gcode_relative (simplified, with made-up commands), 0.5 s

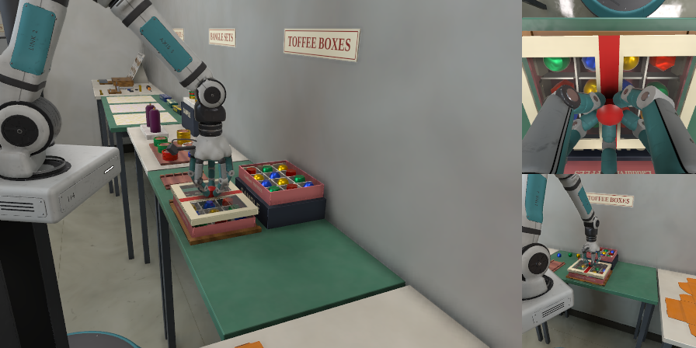R 438 143 84, 0 0 -100, 43 90 0, 27, tips 0 -21 146, 21 -7 146, 13 18 146, -12 17 146, -20 -6 146. Base. Camera 631 -783 473, -6 94 -34, 100 8 3

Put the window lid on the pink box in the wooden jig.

G91 G1 X0.6 Y0.1 Z-12.4 A0.2 B0.3 C-0.3 S11.4
